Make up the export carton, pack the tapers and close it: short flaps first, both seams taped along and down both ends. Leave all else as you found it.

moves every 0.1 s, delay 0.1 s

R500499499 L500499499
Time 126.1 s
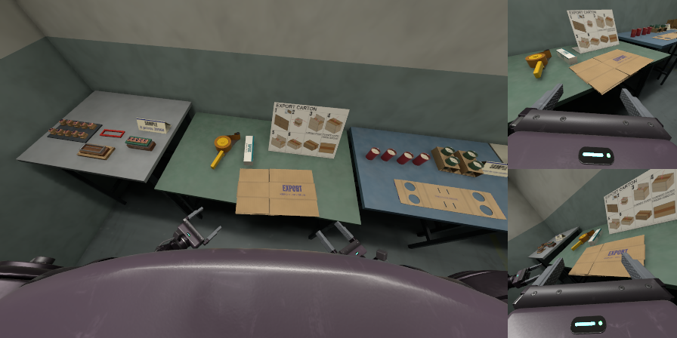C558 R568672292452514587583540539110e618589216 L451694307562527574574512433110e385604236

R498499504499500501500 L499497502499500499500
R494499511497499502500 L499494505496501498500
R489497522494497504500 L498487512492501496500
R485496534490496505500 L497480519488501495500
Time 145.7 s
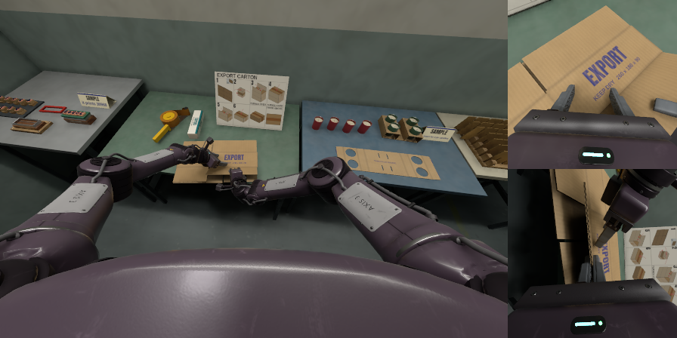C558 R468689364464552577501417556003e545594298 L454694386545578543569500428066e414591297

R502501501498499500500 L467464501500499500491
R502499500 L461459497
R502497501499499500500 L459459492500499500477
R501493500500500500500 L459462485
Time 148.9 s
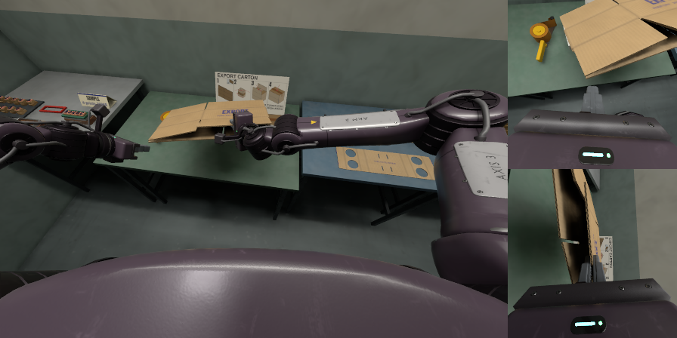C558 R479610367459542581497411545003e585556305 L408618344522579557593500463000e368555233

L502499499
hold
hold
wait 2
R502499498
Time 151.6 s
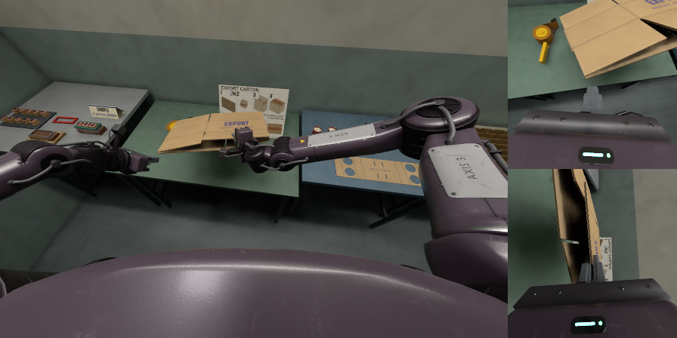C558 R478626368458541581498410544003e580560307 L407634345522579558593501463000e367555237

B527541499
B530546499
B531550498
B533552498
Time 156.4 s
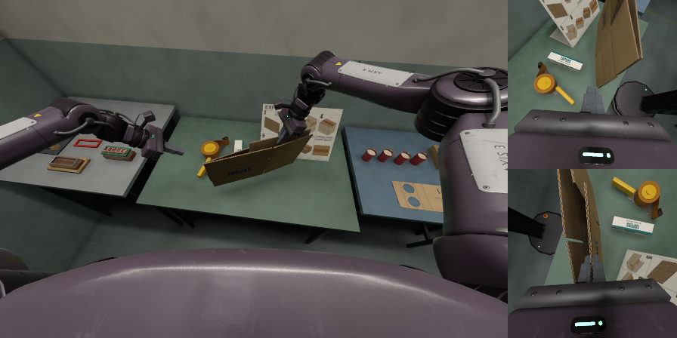C559 R522634364464593489470500595003e580548306 L432631349561577520530500405000e372555263

hold
hold
L510502500
R501498498 L521505501e505499514
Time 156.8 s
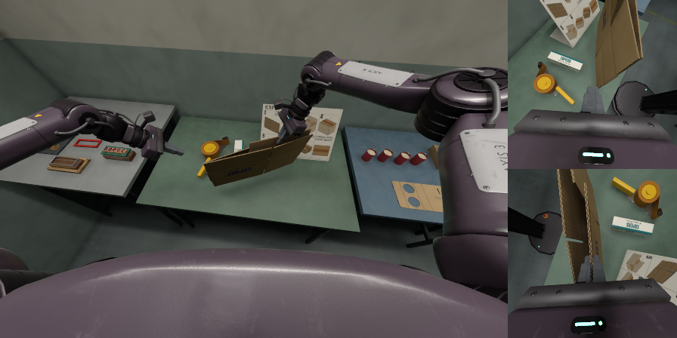C559 R522634364464593489470500595003e581548305 L432632350561577520530500405000e372556263

R501497498500500500500 L535510502
R501496499500500499500 L546513502
R500496499500501499500 L546513493500501500500
R500496498500503499500 L540511481500503500500
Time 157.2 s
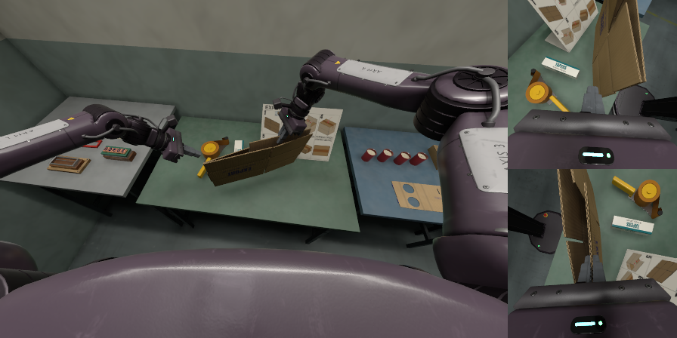C559 R522633364465593489470500595003e580547306 L446636351561577519530500405000e375557270

R500497497500507500500 L535508468501506500500
R500498497500511501500 L532506460501507500500
R501499497500514501500 L536505462500502500500
R501499499501516500500 L543505469500497500500
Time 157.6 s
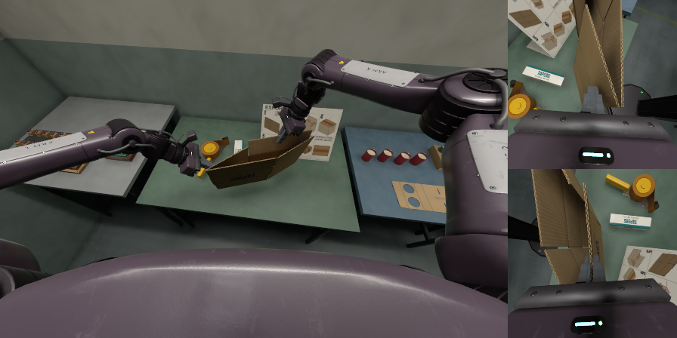C559 R522632364465593493482501598003e582548305 L464641337562577515523501403000e375559271

R501500500501515500500 L549503480500491499500e510505518
R501500500501514500500 L551501489500487498500e515509524
R501500500501513500500 L553499498502485496500e519515527
R501500500501512500500 L554499504503484494500e525519530
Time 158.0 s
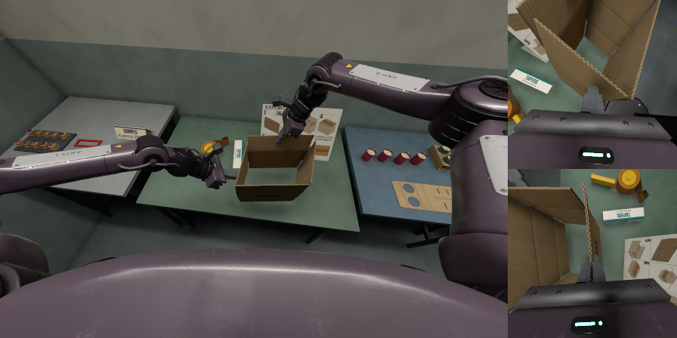C559 R522632364464593500502500600003e587550303 L485643330561576525537500407000e379562278

R500499499500509500500 L554497511505482492500e528522530
R500498499500506500500 L552496515506481491500e534525529
L548496520506481491500
L542496522506482493500
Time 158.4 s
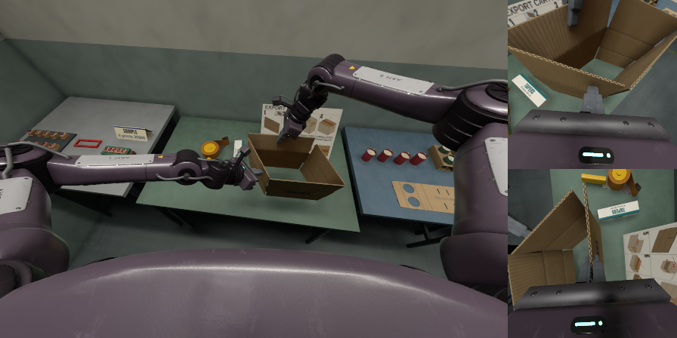C559 R522632364465594504512500599003e589551302 L507642335559566546561500421000e391572290

L530497519506486495500
R499500497 L518498514504491496500
R496500496 L502500504501500499500
R496502495 L487504493499508502500
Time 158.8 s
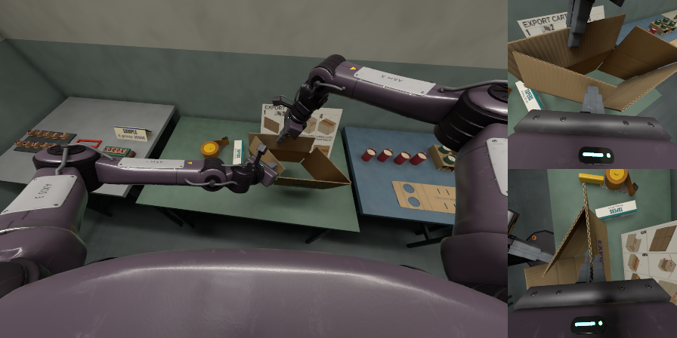C559 R522632365466594506513499599003e589551301 L518641341554559560574500433000e403580297

R497506496 L470509484497517505500
R498510497 L459513479495524507500
R499515498 L453518480495528508500
R500520498 L452522483495530508500
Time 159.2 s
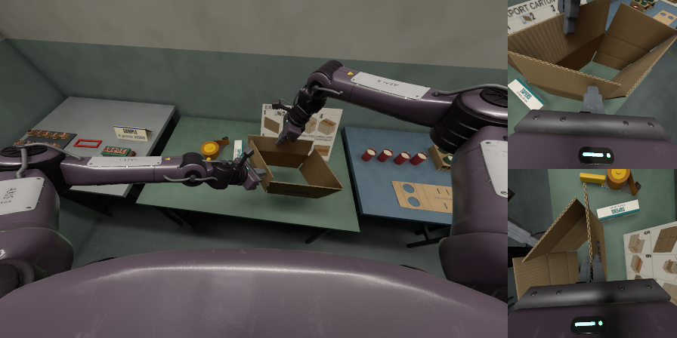C559 R522635364465593505513500599003e589552302 L508645336562565544557501418000e393574292

R501525498 L458523490496529508500
R501528499 L468524495498526506500e501490504
R501527499 L479521497499521504500e508495510
R501523498 L488516499499515502500e510498511
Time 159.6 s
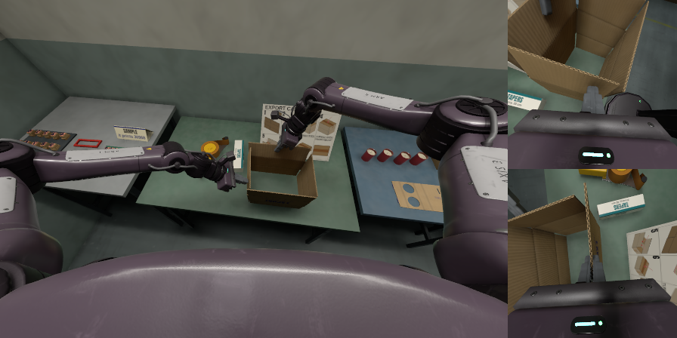C559 R522648364465594504513501599003e588558303 L490656331567574510514501401000e388567288

R501514498 L495510499499509501500
R501507498 L497505499500504501500
R500502498 L496501501
L492500505500501501500
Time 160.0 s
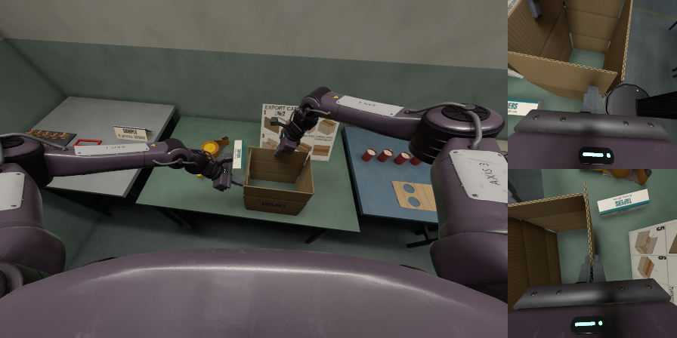C559 R522654364465594504513501599003e586561303 L487660331566575501502500400000e390567290

L488498513500502501500
L487495522500502501500
L491490532500504501500
R501500499 L497486539500506501500
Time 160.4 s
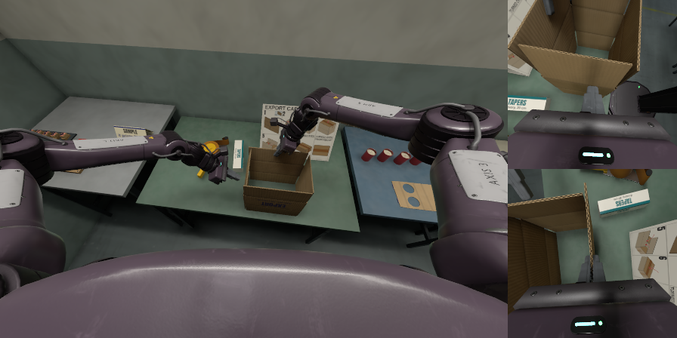C559 R522654364465594504513501599003e586561303 L483659339565576499499500400000e391565292

L503482543500506501500
L506482542500506501500
L506485532501505500500
L504489520501503500500
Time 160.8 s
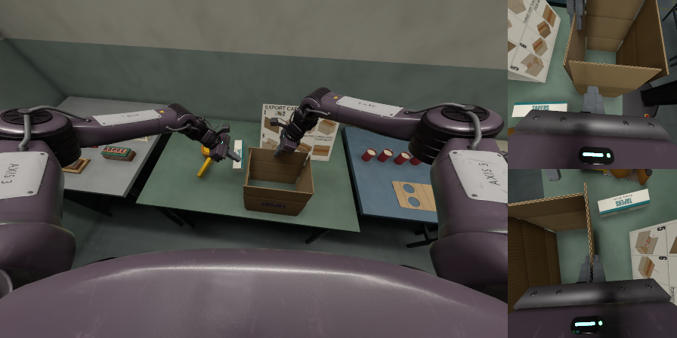C559 R522654364465594504513501599003e586561303 L483653356564577494490500400000e402562301

L500495508
L500498501
L500499499500500500500
hold
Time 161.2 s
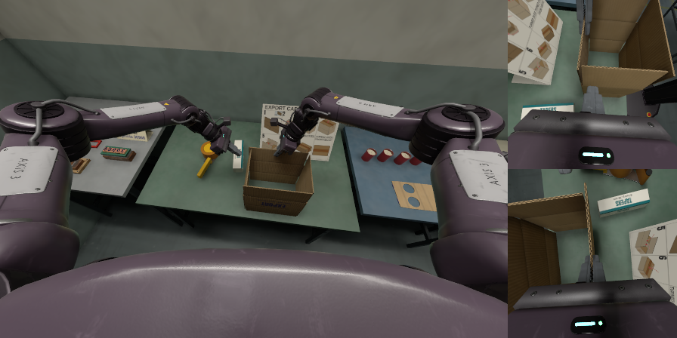C559 R522654364465594504513501599003e586561303 L484650361564577492487500401000e407560304

hold
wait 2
L499500498
hold
hold
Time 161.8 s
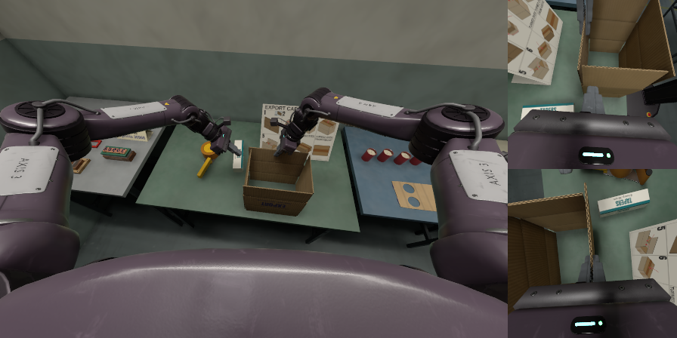C559 R522654364465594504513501599003e586561303 L484650362564577492487500401000e407560304

hold
L504499498
L510500496
L518500495
L523501494
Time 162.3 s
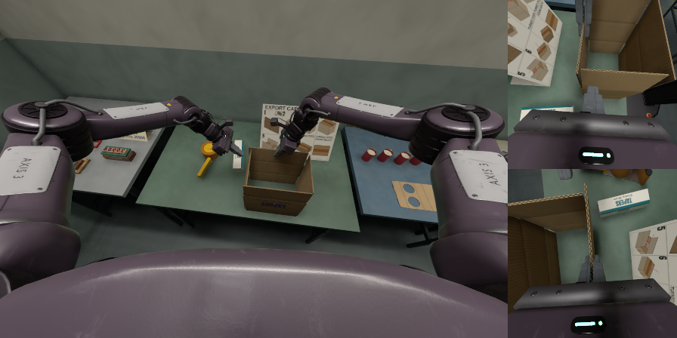C559 R522654364465594504513501599003e586561303 L487650361564577492487500401000e408561304

L525503491
L524506487500501500500
L520509483
L516512480
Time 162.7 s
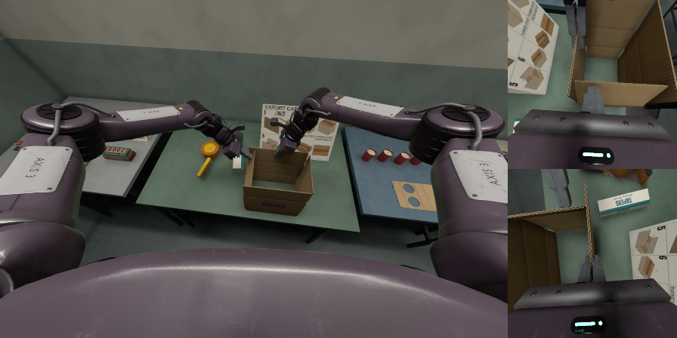C559 R522654364465594504513501599003e586561303 L497653357564577492487500401000e411563306

L511518477500500501500
L506523476500500504500
L504526481501500509500
L504530485501500514500
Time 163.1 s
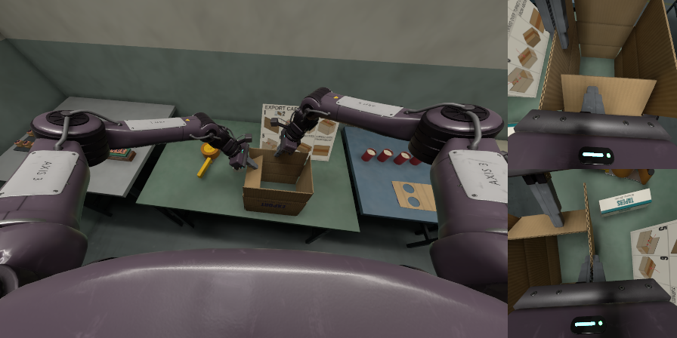C559 R522654364465594503512502599003e586561303 L502660349561579493487501401000e412566306

L502532490501501518500
L501530494502501519500
L499524497501500515500
L498516497500500509500
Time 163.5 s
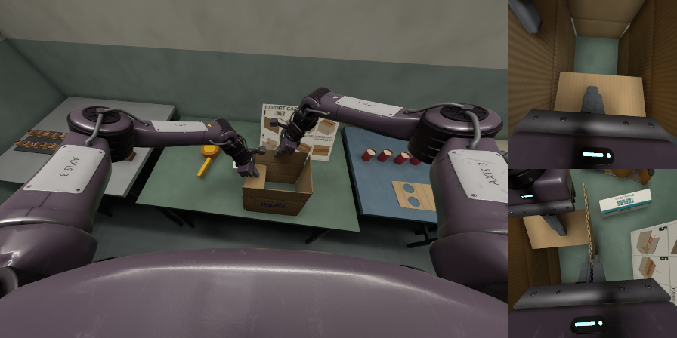C559 R522654364465594503512502599003e586561303 L503672347540592495486501401000e423567310

R499499501500502500500 L497502498500500500500
R499500501498501500514 L496489499499500493500
R499500502494500500500 L495478499498500487500
R499501503490500501540 L493471500498500483500
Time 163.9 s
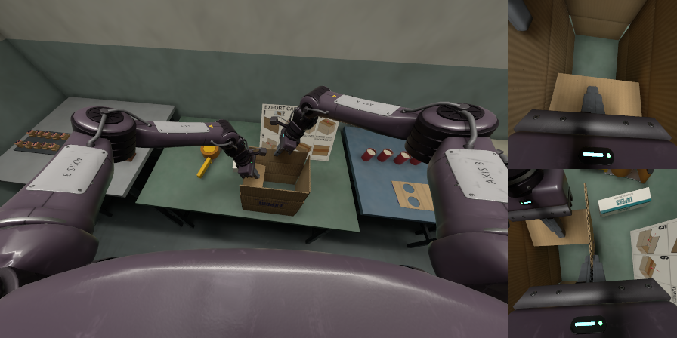C559 R522654365464593501513504599003e584561304 L503671346543590494486500401000e424568310

R500501503491500501540 L489471501498500483500
R499500502493500500540 L487475502498500487500
R500499501496500500531 L485480504499500492500
R501498499 L483483506500500495500
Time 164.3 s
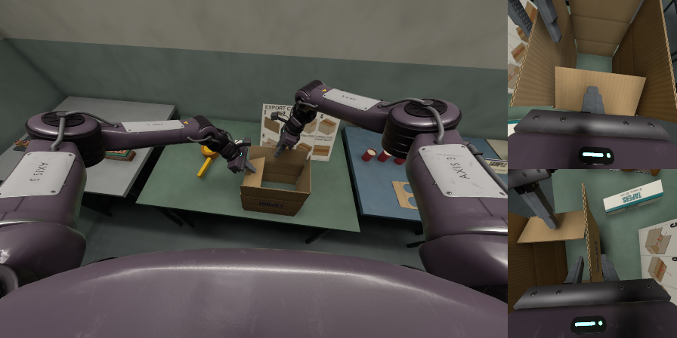C559 R522654366463592488513517598040e574562307 L499659347561579492486500401000e410566304

L480488508
R501498497501500500503 L479492511
R502492498 L478498512
R503484499500501500511 L478505511
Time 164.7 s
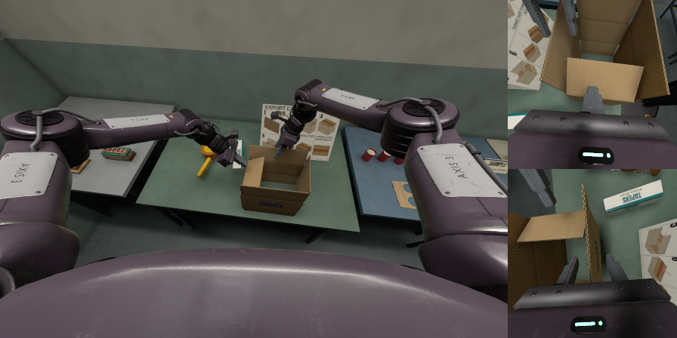C559 R522654366463592489512517598052e573562307 L489655352564577492486501401000e404564302

R506473499500503500500 L481515508
R510466497500506499509 L486522504
R514469493499514497500 L491521500
R517478488499523496507 L496516499
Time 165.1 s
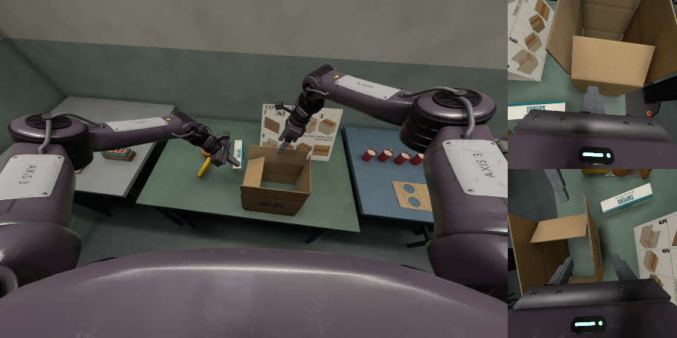C559 R526642366464593492521517596072e580556305 L482662355564577491486500401000e405566302

R519489484499531495500 L500512498500499500500
R520498482499536494508 L502508498
R520501481499538494500 L502506499500500500500
R520500481499539494507 L502505499
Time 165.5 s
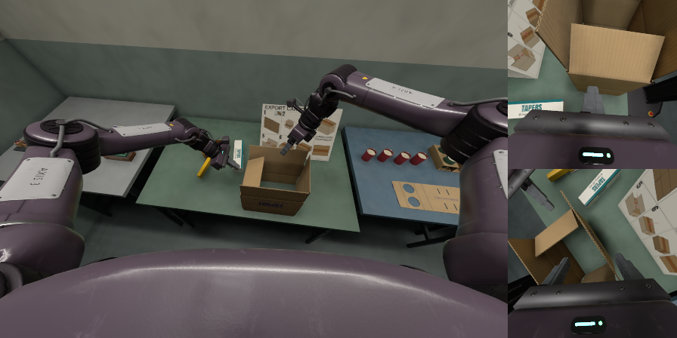C559 R534638360471596507565514575087e596556298 L481668356564577492487500401000e406569302

R520501481499539493500 L502505498
R520501481499538493508e509500492 L501506498
R520502480499537494500e506499495 L501506498
R519506481499535494507e502497499 L502505499
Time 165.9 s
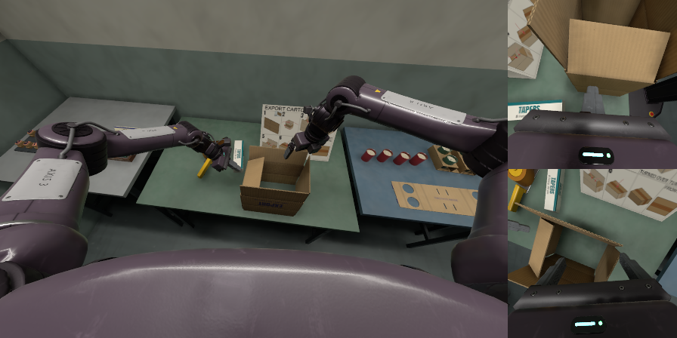C559 R543639352488598518597507525102e604559291 L482671355564577491487500401000e409572303

R514514484499528495500e497501503 L501503499
R508520490500519496500 L501501499
R503523494500510498500
R500519497500504500500
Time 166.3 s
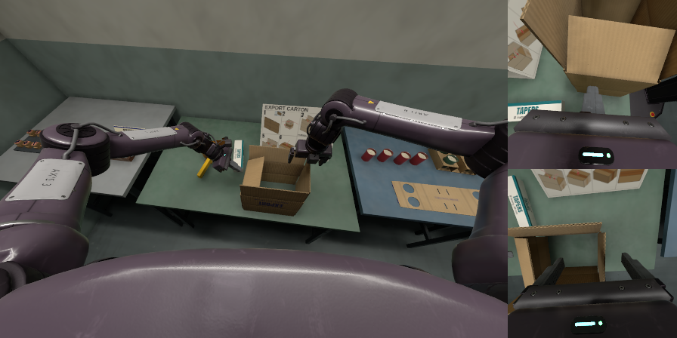C559 R548644347502598519599500490109e605558291 L483672355564577492487500401000e410572303

R500511498500501500500
hold
hold
hold
hold
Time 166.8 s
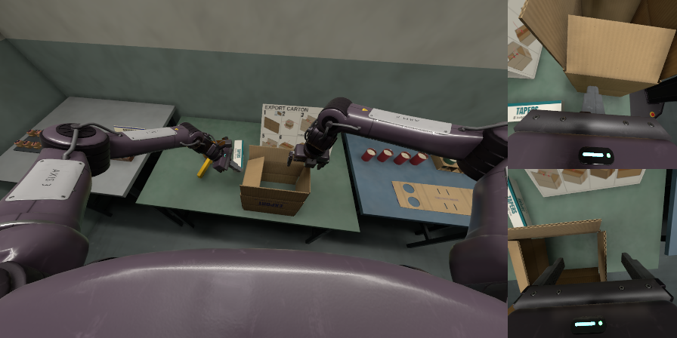C559 R548650346503598519599500486109e604561291 L483672355564577492487500401000e410572303

R499499499
R498499500
hold
hold
hold
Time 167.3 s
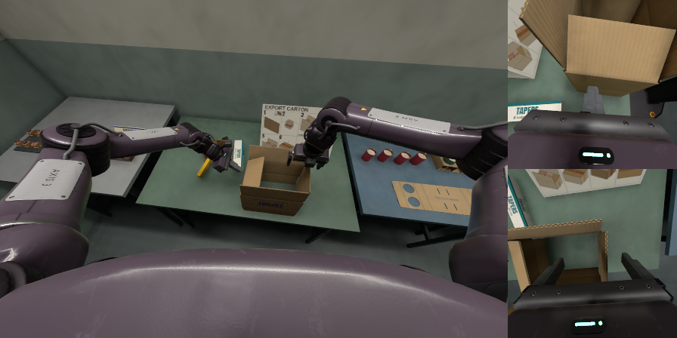C559 R548650346502598519599500487109e604561291 L483672355564577492487500401000e410572303

R497499499 L502499498
R492499499 L504499498
R486500500 L506499497
R481500501 L506499497
R477501501 L504499497
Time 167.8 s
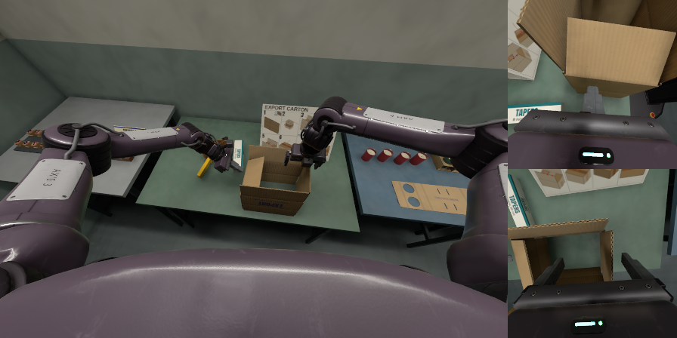C559 R545650347502598519599500487109e601561293 L484672355564577492487500401000e410572303

R476503501 L502499498
R476506502
R476509502
R477512501
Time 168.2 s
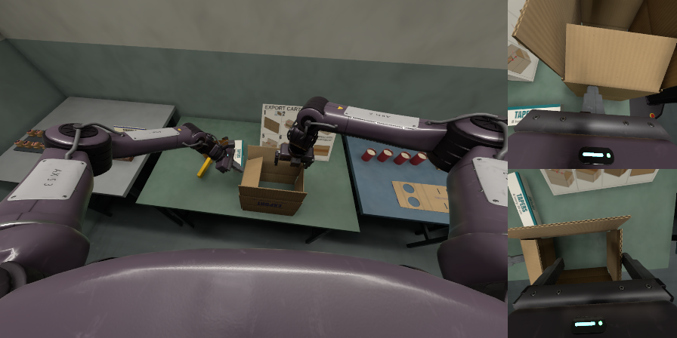C559 R535651348503598519599499486110e593563299 L486672354564577492487500401000e410572304

R480513501
R486510500
R492507499
L500493498
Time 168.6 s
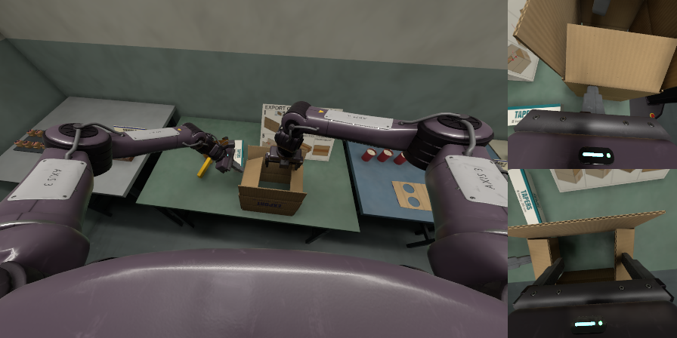C559 R527656349504598519599499487110e586566302 L486672354564577492487500401000e411572303

R501499498 L499487498
R503496498 L501480496
R504496498 L505475492
R504497498 L515478487
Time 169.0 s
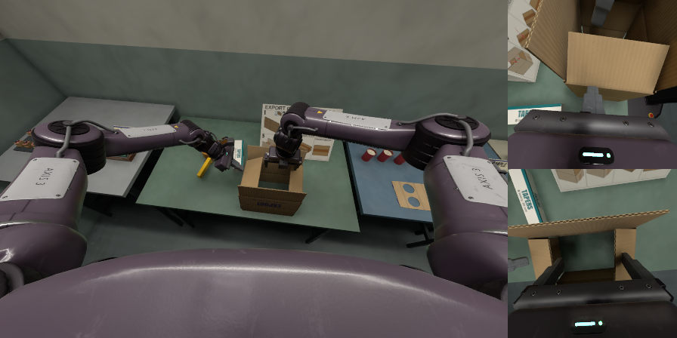C559 R526656349503598519599499487109e586566302 L486667354564577492487500401000e408570303

R503498498 L524486484
R500501499 L525498486
R496506500 L523506490
R491513500 L517512493
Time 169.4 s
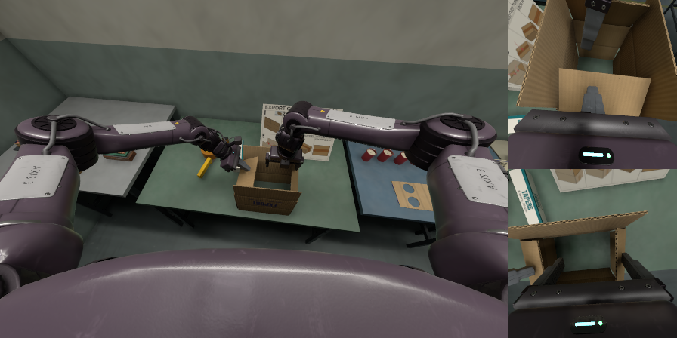C558 R527655349503598519599500486109e587565302 L494661349564577492487500401000e407567303

R488519501 L511513496
R488522500 L505511498
R491522500 L502507498
R496518499 L501504499
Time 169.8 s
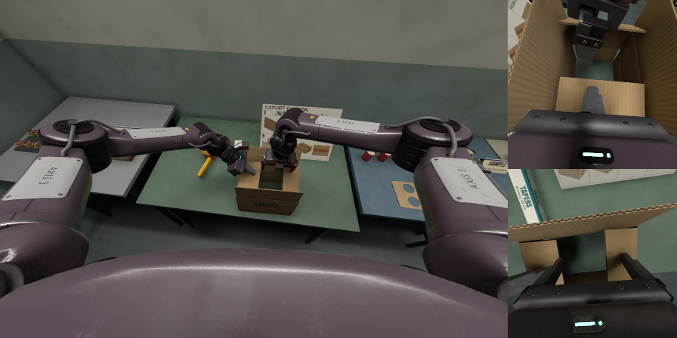C558 R523662350503598519599499487109e582569304 L500666347564576492487500401000e411571304

R499513499 L500500499
R500507499 L498491499
L496481499
L492467499500499500500
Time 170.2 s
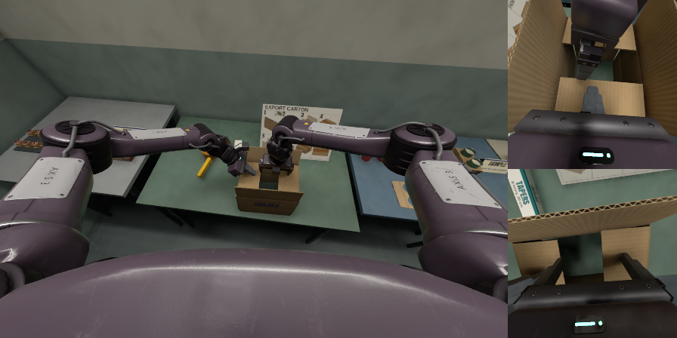C559 R521668350503598519599500487109e580572304 L499666347564577491487500401000e410571304

L490457496500497500500
L493456487500491500500
L498463476500485501500
L503473464500477501500e469492477
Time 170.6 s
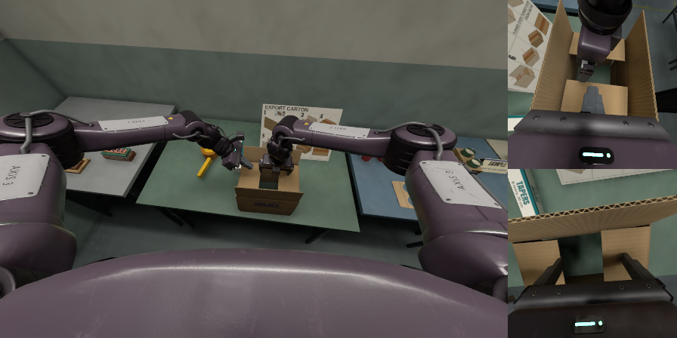C559 R521668350503598519599500487109e580572303 L496649344564577496494500400000e400563300

Re498498501 L507481455500471501500e474499478
L510488452500469501500
L511494454500468501500
L511500459499469501500
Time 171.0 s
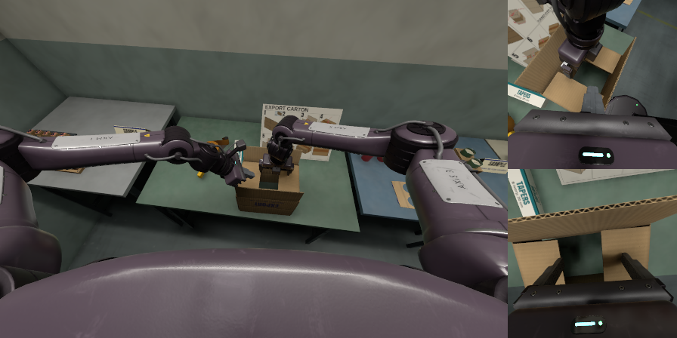C558 R521668350503598519599500487109e580571304 L498640327559578522534501406000e389562290

L510503466499472501500
L507503476500478501500
L505502484500486501500
L502501492500493500500
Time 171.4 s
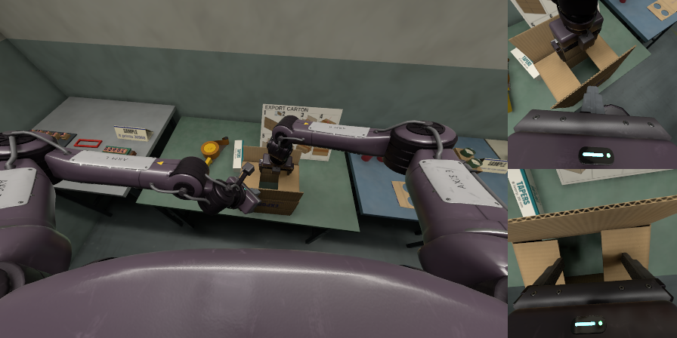C558 R521668350503598519599500487109e580571304 L502641312544579543569500428000e396569296

hold
hold
hold
hold
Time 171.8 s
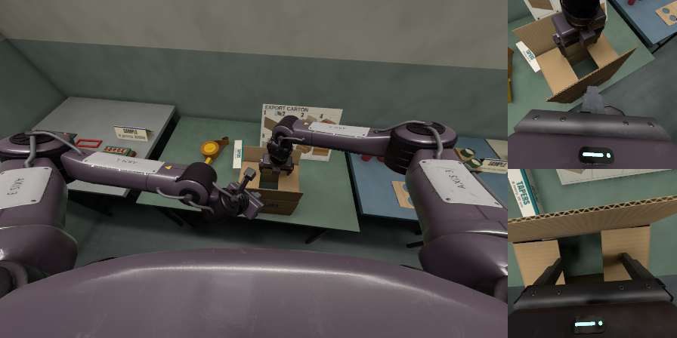C558 R521668350503598519599500487109e580571304 L502641310542579546574500432000e398571297

hold
L501499500
hold
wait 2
L497499505500505500500
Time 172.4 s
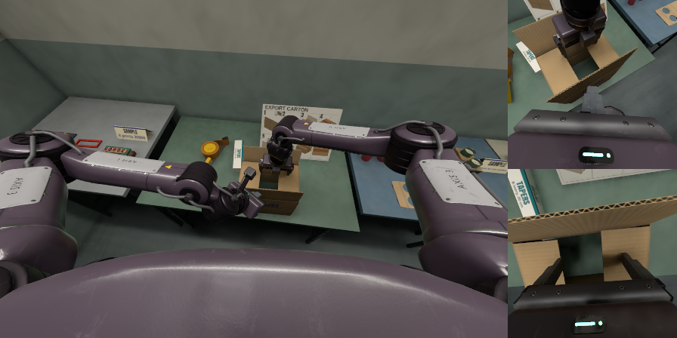C558 R521668350503598519599500487109e580571304 L502641310542579545574500432000e399571297

L493498512500510500500
L487496521500518500500
L483496529501525499500
L482499537501529498500e482482484
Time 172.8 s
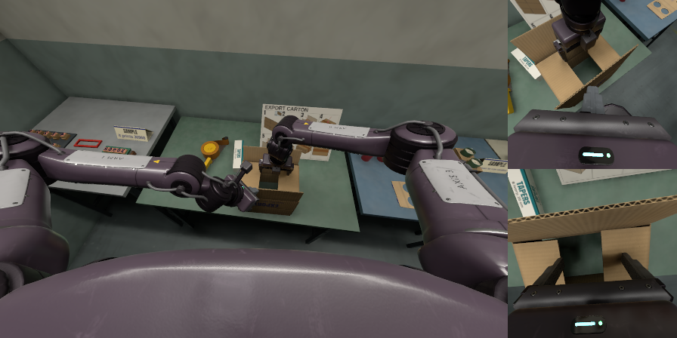C558 R521668350503598519599500487109e580571304 L499640316548579538562500422000e391566292

L484503541500531498500
L488508544500531499500
L491514543500530499500
L495522535500525499500
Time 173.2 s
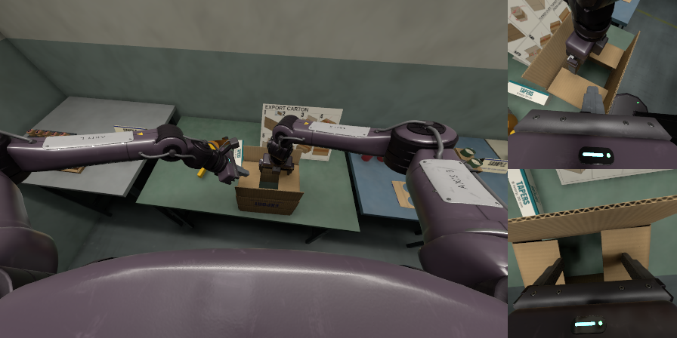C558 R522667350503598519599500487109e580571304 L492642335562577514521500402000e388560290

L499530525500519499500
L503536513500511499500
L507538504500504500500
R501498498 L509532499
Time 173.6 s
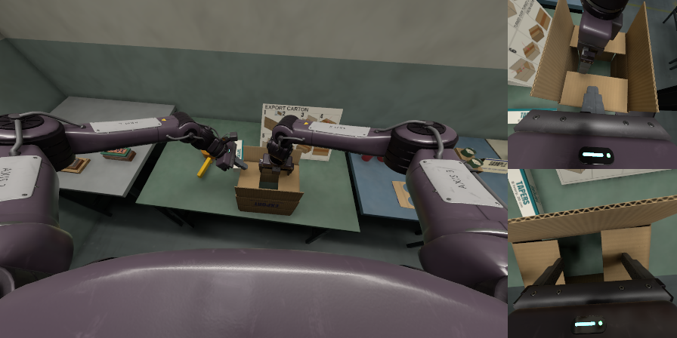C559 R521668350503598519599500487109e580571304 L491652346564576495492500400000e400564300

R501494498 L508524498
R498490499500499500500 L505514499
R495488499 L503507499501500500500
R491491499500498500500
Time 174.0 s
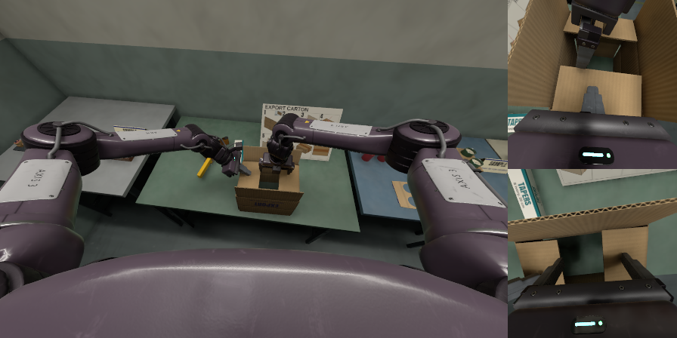C559 R521665350503598519599500487110e580570304 L494666346564577494491500400000e406570302

R489497499500498501500 L501501498
R491505500
R494511500500499500500
R496511499
